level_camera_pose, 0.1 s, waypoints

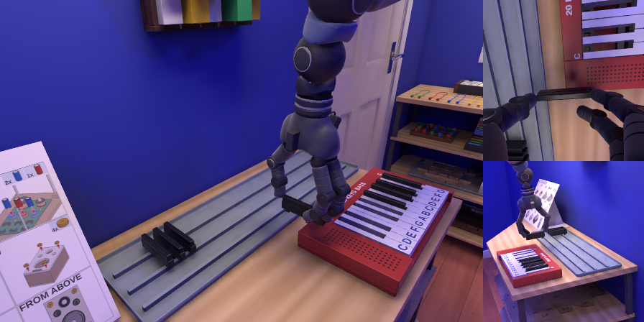R 104 330 506, -4 100 4, 63 6 -78, 75, tips 0 -54 177, 15 53 178, -15 33 177. Base. Camera 438, -1 43 90, 100 3 0
R526582377496600504563506422075t500500500i500500500m500500500 B500500500

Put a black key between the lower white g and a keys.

R538582381497600504562505422059t500513499i500480498m500499499
